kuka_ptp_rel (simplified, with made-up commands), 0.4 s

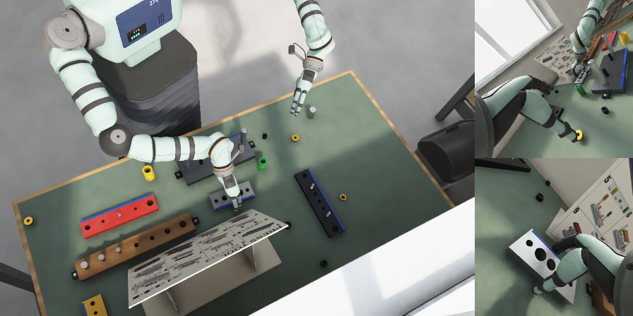R joints 66 27 -78 72 58 -85 117, 577 -94 13, 0 0 -100, 93 -36 0, 73, tips 13 -4 105, 20 82 106, 6 82 106. L joints 45 69 -47 93 135 -47 -35, 515 232 162, 9 -36 -93, -55 76 -35, 81, tips 13 10 103, 18 -89 104, 3 -90 105. Torso joints 326. Base. Camera 896 -439 1229, -30 33 -89, 68 73 4

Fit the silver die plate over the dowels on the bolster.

R: PTP_REL {A1 -0.04, A2 0.04, A3 -0.01, A4 0.09, A5 -0.03, A6 -0.03, A7 0.06}
R: GRIP(65.5)
R: SET_thumb({thumb_x -0.1, thumb_y 3.3, thumb_z 0.1})
R: SET_index({index_x 0.0, index_y -3.2, index_z 0.0})
R: SET_middle({middle_x 0.0, middle_y -4.2, middle_z 0.0})
